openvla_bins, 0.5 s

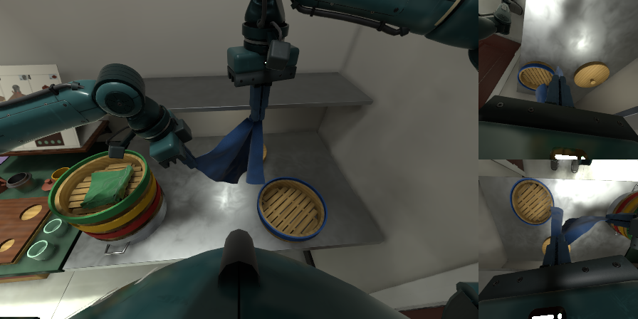R 39 -96 370, 0 69 72, -94 24 -23, 2. L -117 6 433, 29 53 80, -28 -75 60, 2. Base. Head 0 46. Camera 609, 0 -70 -72

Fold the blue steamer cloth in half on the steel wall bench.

129 181 124 121 115 115 2 108 152 102 103 105 173 0 128 128 128 128 128
